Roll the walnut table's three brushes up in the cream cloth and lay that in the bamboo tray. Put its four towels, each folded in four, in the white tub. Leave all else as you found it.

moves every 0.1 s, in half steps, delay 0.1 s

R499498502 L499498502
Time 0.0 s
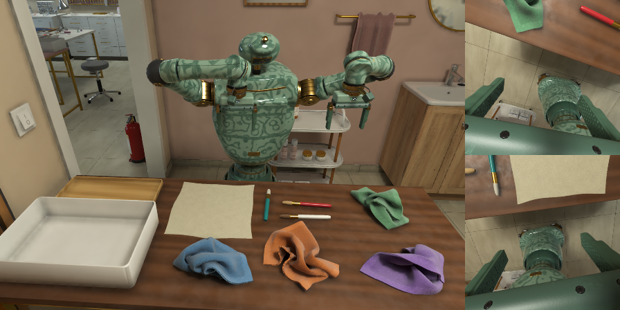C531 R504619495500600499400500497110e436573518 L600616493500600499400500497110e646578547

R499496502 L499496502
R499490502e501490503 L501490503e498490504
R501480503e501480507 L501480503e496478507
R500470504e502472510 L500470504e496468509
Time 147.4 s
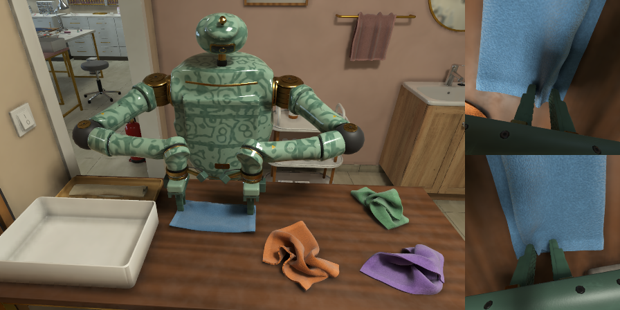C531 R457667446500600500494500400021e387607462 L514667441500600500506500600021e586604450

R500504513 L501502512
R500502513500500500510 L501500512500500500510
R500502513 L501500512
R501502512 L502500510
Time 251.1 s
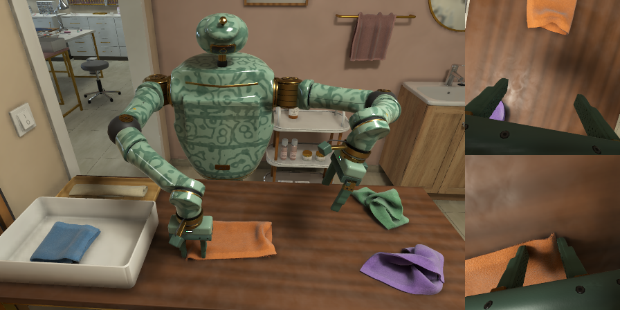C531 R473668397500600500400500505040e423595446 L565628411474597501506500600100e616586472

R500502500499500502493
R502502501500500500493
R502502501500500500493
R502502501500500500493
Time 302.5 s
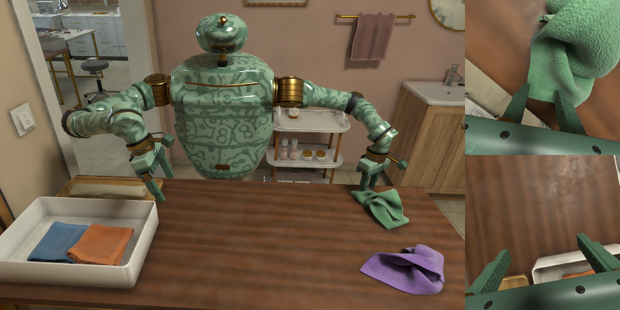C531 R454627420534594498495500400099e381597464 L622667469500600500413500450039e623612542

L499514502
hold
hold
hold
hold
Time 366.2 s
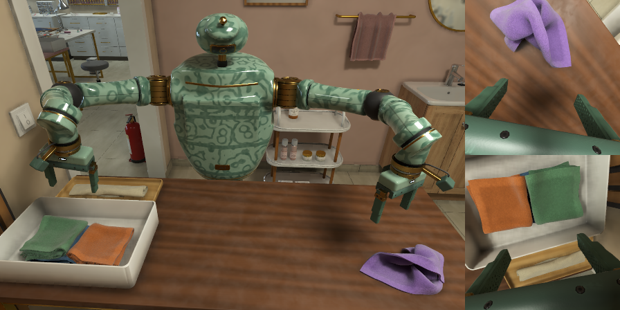C531 R393622415484598510401484500100e371580474 L600630396500600500410500457097e612584468

R526502493496466489500 L498512490500520500495
R526502493496466489500 L500512491500522500493
R525500495496464489500 L500512491500520500496
R523500494496464489500 L500512491500520500494
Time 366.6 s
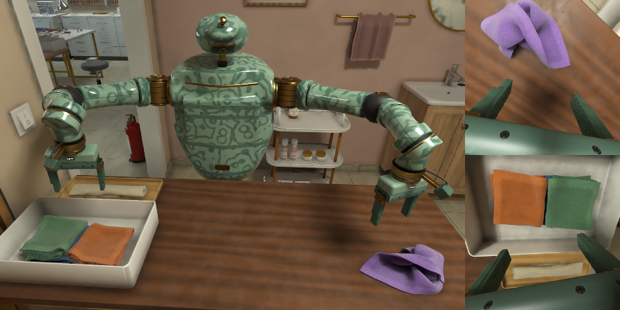C531 R399622413490599504404491474100e371583474 L600633394500600500404500471088e611586466

R525500495496466489500 L498510490500520500500
R526502493497466487500 L500512491500520500496
R526500493497466487500e503524495 L500512491498520499500
R525502495496466489500 L500510491498520499496
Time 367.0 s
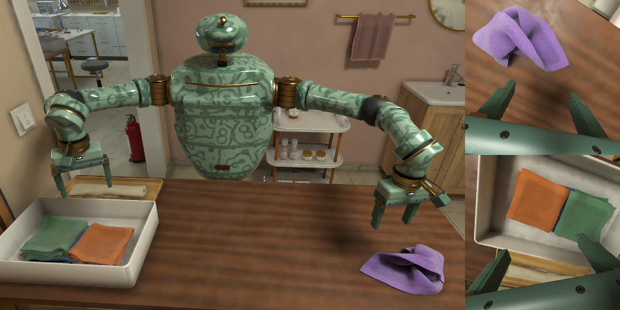C531 R404623412498600501413499450100e372587473 L600636392500600500401500486078e609588464

R525502495496466489500 L497510492500520500500
R525500495496466489500 L499512493500520500496
R527500495496466489500 L500512491500520500500
R527500495495466487500 L500512491500518500495
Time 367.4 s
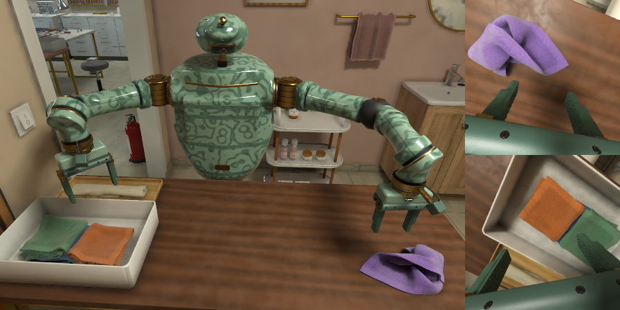C531 R410623411506600499429503430100e373591471 L600639390500600500400500501070e608590462

R527500495495466487500 L500510491500518500500
R525500495496466489500 L498510490500520500496
R526502493495466491500 L500512491498520499500
R528504489494468490500 L500512491498520499496
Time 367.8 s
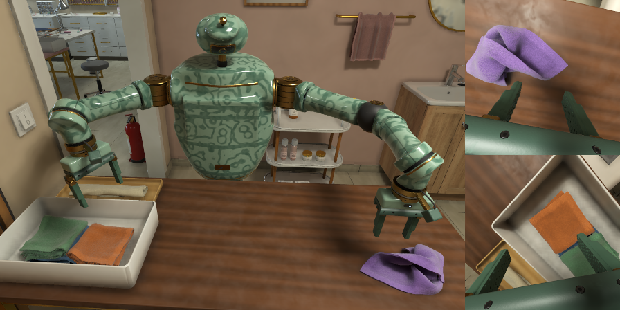C531 R415624409515599499450506414100e374594469 L600641388500600500401500515061e606591460

R527504486492468489500 L500510491500520500500
R527504486493466488500 L498510490500520500496
R526506488493466488500 L497512492500520500500
R526504488492468489500 L499512493500520500495
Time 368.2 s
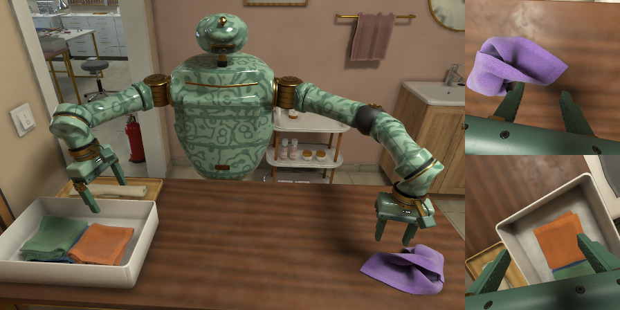C531 R421625406523597499473505404100e377598467 L600644386500600500405500530053e604593458

R528504489492468489500 L500512491500520500500
R528504489492468489500 L500512491500520500496
R526504488492468489500e523526485 L500512491500520500500
R526504488492466489500 L500510491498520499496
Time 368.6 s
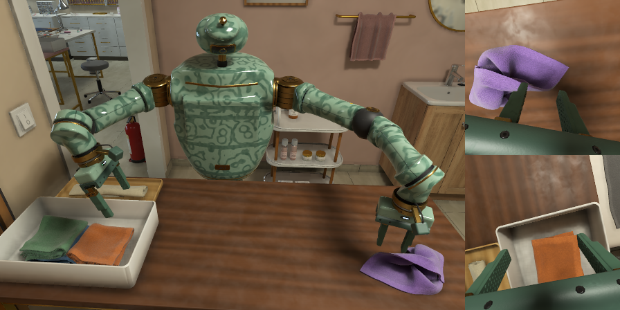C531 R427626404531595500498501400100e381603464 L600647383500600501410500544044e601595456

R528504489492466489500 L500510491498518499500
R527504491492470489500 L497510492500518500500
R516502495495482493500 L498506495500512500500
hold
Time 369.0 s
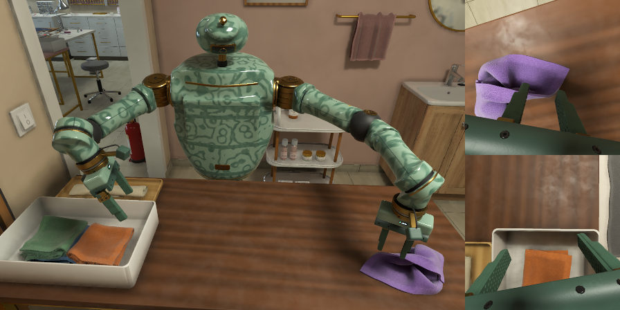C531 R432627401538593503519496402100e386606461 L600649381500600500416500555040e599596454

hold
L501498503
L500502500
L499518493500502500500
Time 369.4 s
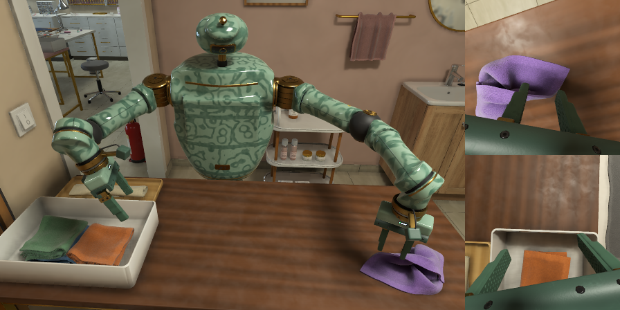C531 R432627401538593503519495402100e386606461 L600649382500600500416500555040e599596454

L498536486500506500500
L495544482500508500500
L495544482500506500500
L496538489
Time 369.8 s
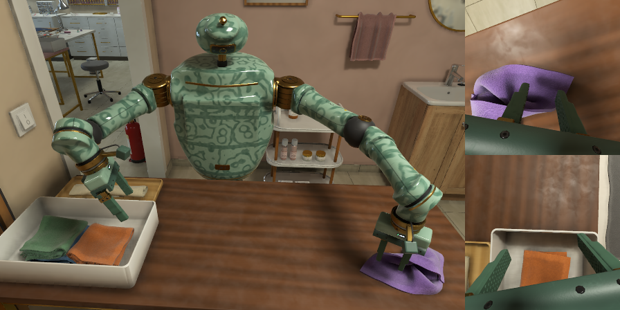C531 R432627401538593503519495402100e386606461 L599658378500600500419500558040e592600450

L499534497
L502532501
L502532501
L500530500
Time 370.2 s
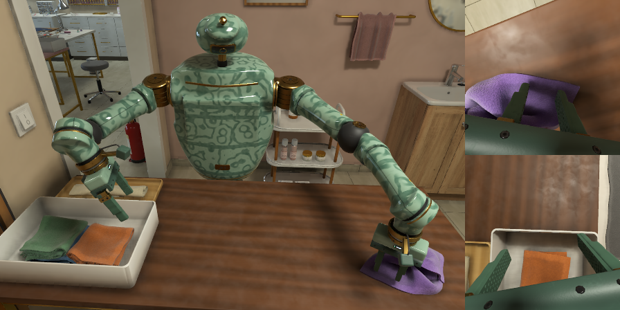C531 R432627401538593503519495402100e386606461 L599665377500600500419500559040e589603449

L500524500
L499514502
hold
hold
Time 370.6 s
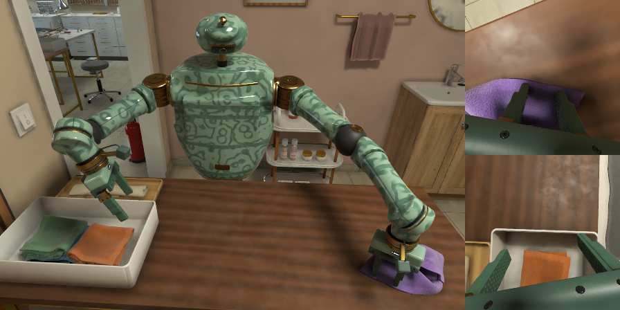C531 R432627402538593503519495402100e386606461 L599669377500600500419500559040e588605449

hold
L502502501500502500493
hold
L499502502
hold
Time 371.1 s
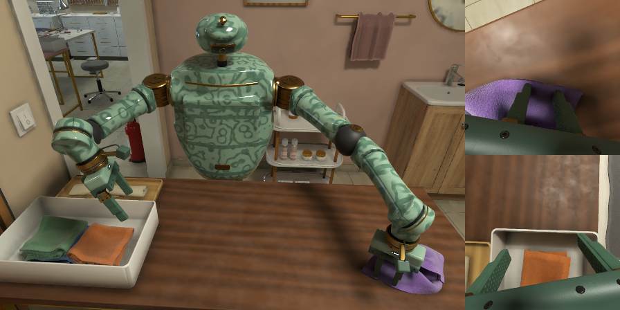C531 R432627402538593503519495402100e386606461 L599669377500600500420500559033e588605449

L499502502500500500493
hold
hold
hold
L499502502500500500493
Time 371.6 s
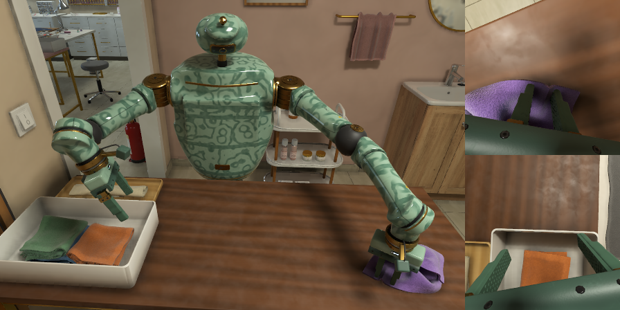C531 R432627402538593503519495402100e386606461 L599669377500600500420500559027e588605449

hold
hold
hold
L502502501500498500493
hold
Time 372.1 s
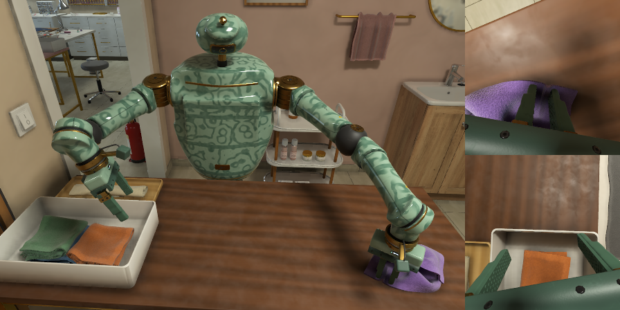C531 R432627402538593503519495402100e386606461 L599669377500600500420500559013e589605449

hold
hold
L499502502500500500495
hold
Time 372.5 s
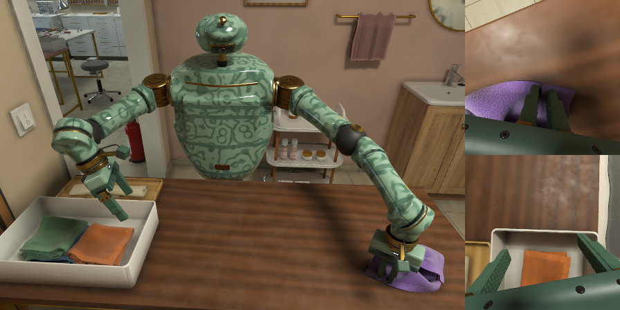C531 R432627402538593503519495402100e386606461 L599669377500600500419500559007e589605449

hold
hold
R500500500 L502502501502500501497
hold
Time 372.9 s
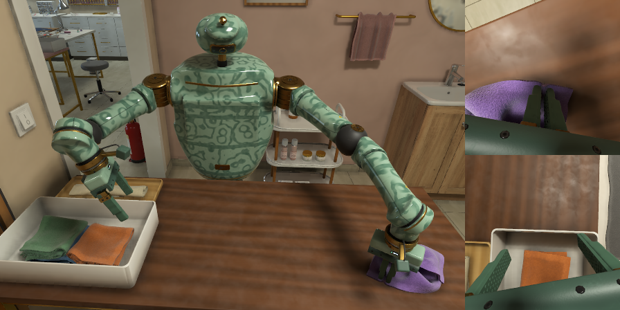C531 R432627402538593503519495402100e386606461 L599669377500600500419500559004e588605449

L501502503500500500500
hold
L501502503500500500497
hold
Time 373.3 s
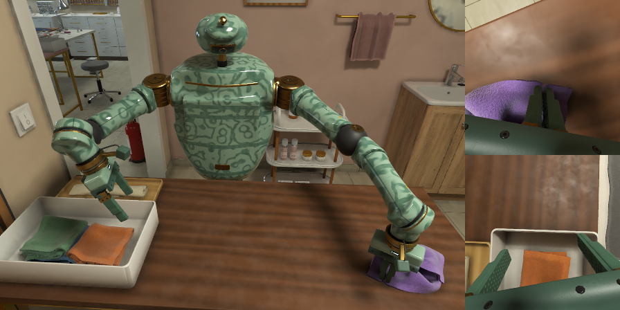C531 R432627401538593503519495402100e386606461 L599669377500600500419500559004e589605449

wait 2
L502470510
L503438517
L505422521e548462526
L505420522
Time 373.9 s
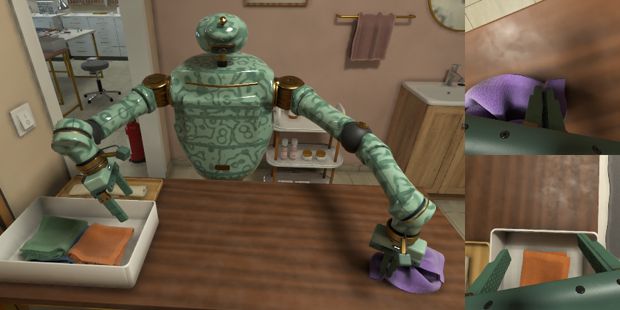C531 R432627401538593503519495402100e386606461 L599661379500600500419501559004e596600453

L498414526496498503500
L492408530492498503500
L490404533490498502500
L491404531490496502500
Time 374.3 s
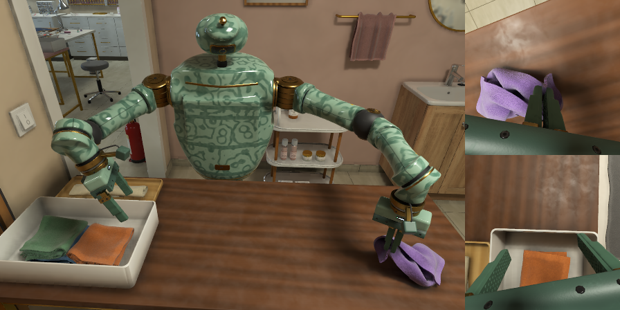C531 R432627401538593503519495402100e386606461 L599642385500600495419503558004e607593461

L489404530490496502500
L485406530490496502500
L470414534490498502500
L451422536490498502500
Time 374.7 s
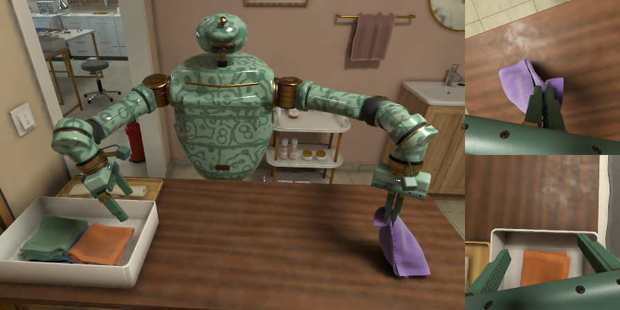C531 R432627401538593503519495402100e386606461 L596623391499599487417507556004e612586468

L441426538490496502500
L439428537490496502500
L441428538490496502500
L441428538487496503500
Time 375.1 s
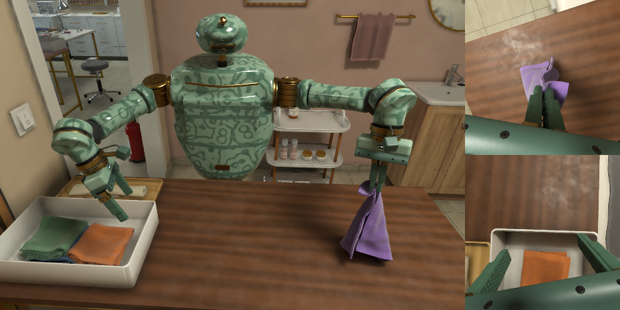C531 R432627401538593503519495402100e386606461 L583608398499598479416510553004e614580471

L441428538487496503500
L439432537490496502500
L430450537490498502500
L422470540490498502500
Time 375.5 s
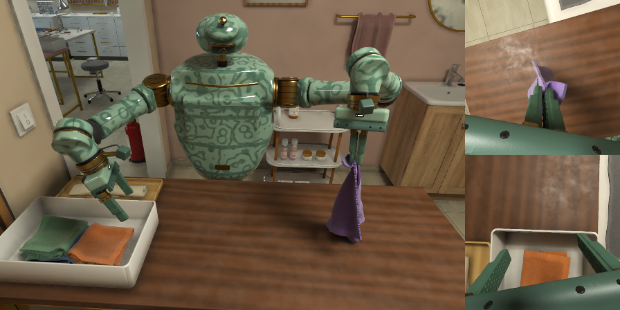C531 R432627401538593503519495402100e386606461 L570593406498596471414514550004e613573472

L418480540492498503500
L418482540492496503500
L418482540492496503500
L420482541492498503500
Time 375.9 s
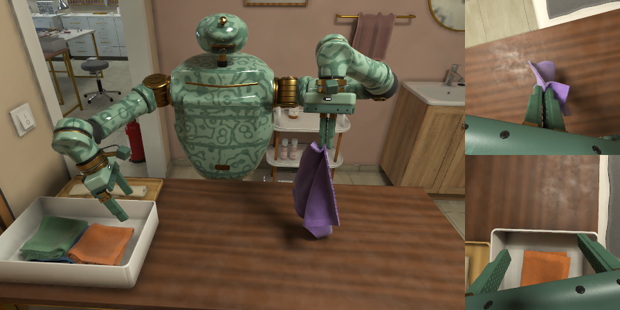C531 R432627401538593503519495402100e386606461 L553589414498593464413516547004e609567469

L420482541493498501500
L418484540493498501500
L418484540492498503500
L418484540492498503500
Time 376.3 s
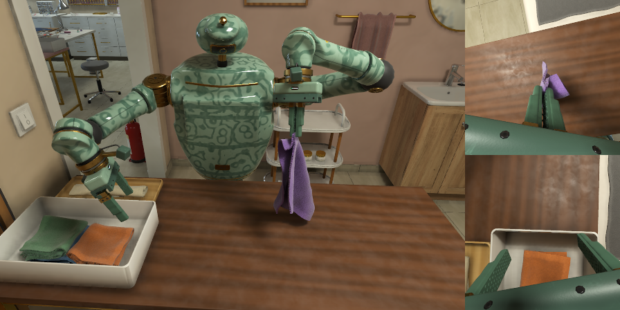C531 R432627401538593503519495402100e386606461 L535586422498591459412518544004e600558465

L416488543494498504500
L413496546495498502500
L411502550496498503500
L411502550496498503500
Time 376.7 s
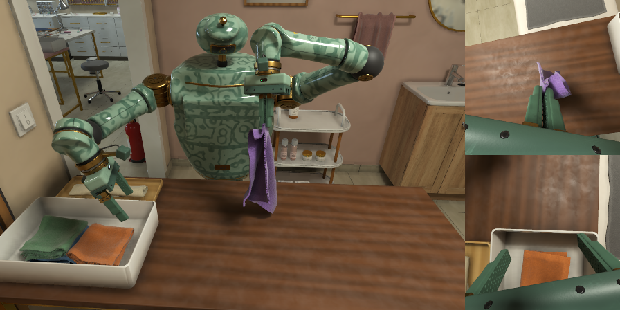C531 R432627401538593503519495402100e386606461 L517584431498589455411519542004e587548462

L412500548496498503500
L412500548496498503500
L409500549496498503500e408464501
L409500549496498503500e406468505
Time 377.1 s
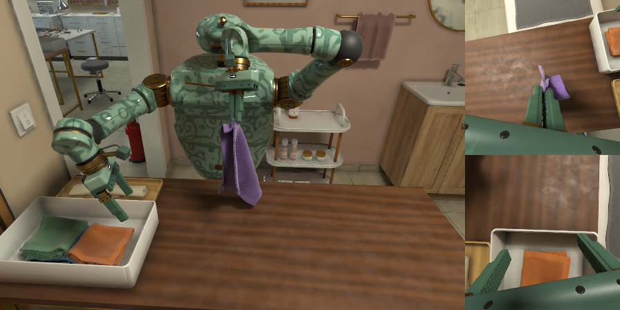C531 R432627401538593503519495402100e386606461 L497585441497588452410519540004e568538461

L409500549496498503500e404470513
L417500546496498503500e411474518
L448500528e445488513
L482498509
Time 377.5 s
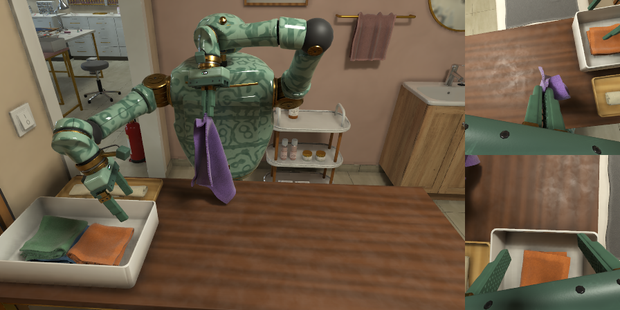C531 R432627401538593503519495402100e386606461 L479585450498587450409519538004e551533464

hold
hold
hold
hold
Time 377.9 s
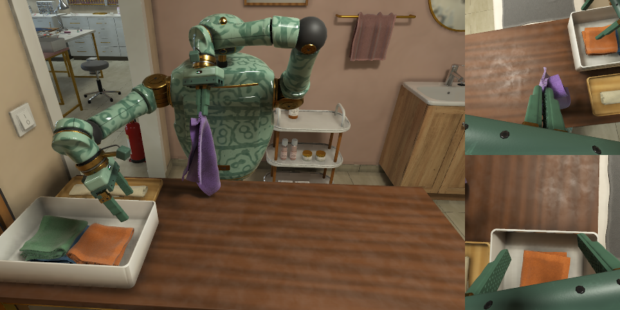C531 R432627401538593503519495402100e386606461 L478585450497587450409518538004e551533464

hold
L501498503
hold
hold
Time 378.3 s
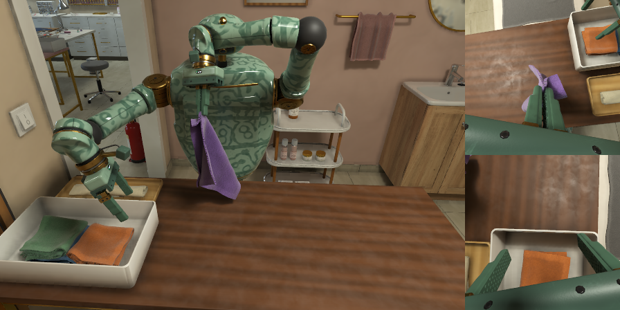C531 R432627401538593503519495402100e386606461 L478585451497587450409518538004e551533464

L500500500
L500500500500498500500
hold
hold
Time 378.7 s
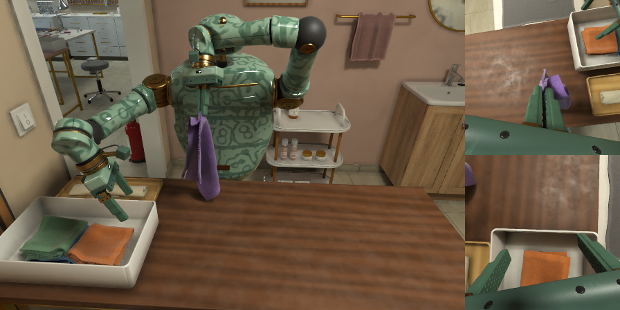C531 R432627401538593503519495402100e386606461 L478585451497587450409518538004e551533464

hold
hold
hold
hold
